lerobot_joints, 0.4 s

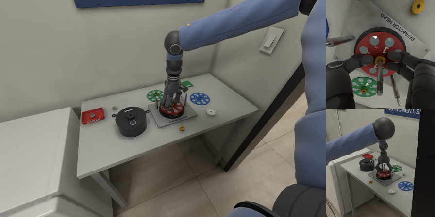R joints 121 37 -126 115 -66 15 36, 696 -212 50, 0 -1 -100, -62 78 0, 33, tips 0 -29 159, 15 27 160, -15 27 160. Torso joints 588. Base. Head -13 43. Camera 137 -25 569, 71 -17 -68, -23 -97 0
{"j1.pos": 120.6, "j2.pos": 36.8, "j3.pos": -126.0, "j4.pos": 115.3, "j5.pos": -65.6, "j6.pos": 14.8, "j7.pos": 35.6, "grip.pos": 22, "thumb_x.pos": 0.0, "thumb_y.pos": -29.0, "thumb_z.pos": 158.7, "index_x.pos": 15.2, "index_y.pos": 26.7, "index_z.pos": 160.4, "middle_x.pos": -15.2, "middle_y.pos": 26.8, "middle_z.pos": 160.4, "t1.pos": 587.6, "forward.pos": 0.0, "left.pos": 0.0, "turn_left.pos": 0.0, "pan.pos": -13.5, "tilt.pos": 42.5}

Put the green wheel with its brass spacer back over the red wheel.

{"j1.pos": 125.8, "j2.pos": 37.1, "j3.pos": -124.2, "j4.pos": 115.1, "j5.pos": -68.8, "j6.pos": 20.5, "j7.pos": 34.9, "grip.pos": 24, "thumb_x.pos": 0.0, "thumb_y.pos": -30.2, "thumb_z.pos": 158.7, "index_x.pos": 15.2, "index_y.pos": 28.4, "index_z.pos": 160.0, "middle_x.pos": -15.2, "middle_y.pos": 28.4, "middle_z.pos": 160.4, "t1.pos": 588.2, "forward.pos": 0.0, "left.pos": 0.0, "turn_left.pos": 0.0, "pan.pos": -13.4, "tilt.pos": 42.5}
